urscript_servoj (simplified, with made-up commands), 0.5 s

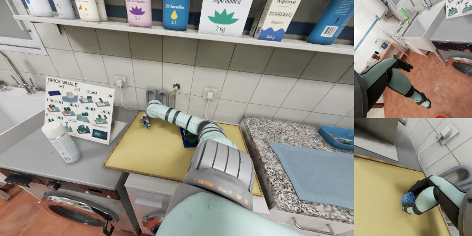R joints 8 62 0 83 59 -69 56, 460 -592 877, 1 0 -100, 83 -56 0, 29, tips 13 17 105, 20 58 105, 5 58 105. L joints 76 55 -53 107 90 -105 97, 541 148 1095, 0 0 -100, -100 0 0, 81, tips 13 10 103, 18 -89 104, 3 -90 105. Torso joints 290. Base. Head -66 36. Camera 70 -81 1431, 28 -74 -61, -91 -41 7
right: servoj([0.1463, 1.0739, 0.0070, 1.4546, 1.0344, -1.2118, 0.9718])
right: rq_move(165)
right: set_thumb([0.013, 0.017, 0.105])
right: set_index([0.020, 0.058, 0.105])
right: set_middle([0.005, 0.058, 0.105])
left: servoj([1.3322, 0.9536, -0.9209, 1.8590, 1.5684, -1.8361, 1.6887])
left: rq_move(0)
left: set_thumb([0.013, 0.010, 0.103])
left: set_index([0.018, -0.089, 0.104])
left: set_middle([0.003, -0.090, 0.105])
set_torso([0.290])
set_base([0.000, 0.000, 0.0000])
set_head([-1.1501, 0.6292])

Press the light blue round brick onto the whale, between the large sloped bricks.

right: servoj([-0.2018, 1.2313, 0.2785, 1.6854, 1.2067, -1.2675, 1.0468])
right: rq_move(220)
right: set_thumb([0.014, 0.032, 0.101])
right: set_index([0.020, 0.051, 0.103])
right: set_middle([0.005, 0.052, 0.103])
left: servoj([1.3319, 0.9541, -0.9207, 1.8599, 1.5685, -1.8360, 1.6889])
set_base([0.000, 0.000, -0.0002])
